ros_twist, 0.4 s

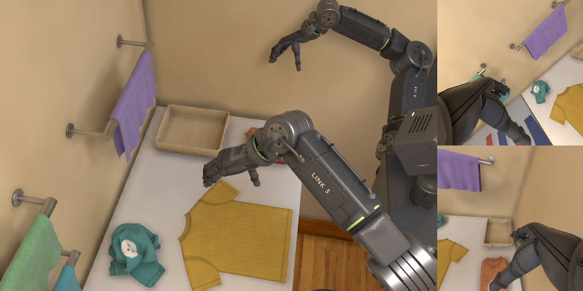R 415 -476 1201, 7 44 -89, 88 -44 -15, 81, tips 13 -10 103, 18 89 104, 3 90 105, -11 90 102, -24 88 86. L 480 124 1356, 0 0 -100, -100 0 0, 81, tips 13 10 103, 18 -89 104, 3 -90 105, -11 -90 102, -24 -88 86. Base. Camera 395 707 2121, 13 -65 -75, -98 -19 0

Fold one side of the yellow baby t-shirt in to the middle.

right_twist: {linear: {x: 0.092, y: 0.305, z: -0.321}, angular: {x: -0.58, y: -0.22, z: 1.83}}
right_gripper: {position: 0.081}
right_thumb: {thumb_x: 0.000, thumb_y: 0.000, thumb_z: 0.000}
right_index: {index_x: 0.000, index_y: 0.000, index_z: 0.000}
right_middle: {middle_x: 0.000, middle_y: 0.000, middle_z: 0.000}
right_ring: {ring_x: 0.000, ring_y: 0.000, ring_z: 0.000}
right_little: {little_x: 0.000, little_y: 0.000, little_z: 0.000}
left_twist: {linear: {x: 0.003, y: 0.000, z: -0.001}, angular: {x: 0.00, y: 0.00, z: 0.00}}
left_gripper: {position: 0.081}
left_thumb: {thumb_x: 0.000, thumb_y: 0.000, thumb_z: 0.000}
left_index: {index_x: 0.000, index_y: 0.000, index_z: 0.000}
left_middle: {middle_x: 0.000, middle_y: 0.000, middle_z: 0.000}
left_ring: {ring_x: 0.000, ring_y: 0.000, ring_z: 0.000}
left_little: {little_x: 0.000, little_y: 0.000, little_z: 0.000}
cmd_vel: {linear: {x: 0.000, y: 0.000}, angular: {z: 0.000}}
